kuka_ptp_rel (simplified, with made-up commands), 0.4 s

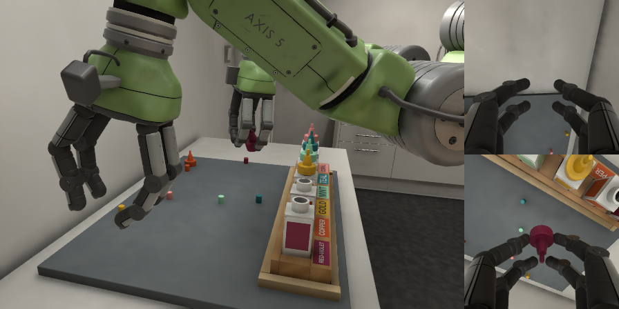R joints -30 14 89 16 116 150 28, 528 43 185, 11 1 -99, -48 88 -4, 29, tips 18 -22 146, 18 23 146, -18 13 144, -18 -13 144. L joints 20 18 77 32 121 147 -76, 596 384 207, 23 8 -97, 97 4 24, 33, tips 18 24 147, 18 -24 147, -18 -24 146, -18 24 147. Torso joints 662. Base. Camera 403 652 355, 23 -92 -31, -97 -25 2

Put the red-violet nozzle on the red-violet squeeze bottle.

R: PTP_REL {A1 -10.26, A2 -1.67, A3 -1.01, A4 5.88, A5 5.55, A6 -0.15, A7 -14.30}
R: GRIP(13.6)
R: SET_thumb({thumb_x 0.0, thumb_y 1.0, thumb_z -0.1})
R: SET_index({index_x 0.0, index_y -2.2, index_z -0.4})
R: SET_middle({middle_x 0.0, middle_y -1.9, middle_z -1.2})
R: SET_ring({ring_x 0.0, ring_y 2.2, ring_z -1.1})
L: PTP_REL {A1 -0.04, A2 0.41, A3 1.28, A4 -1.85, A5 0.26, A6 -0.36, A7 0.31}
L: GRIP(33.4)
SET_torso({t1 -4.4})
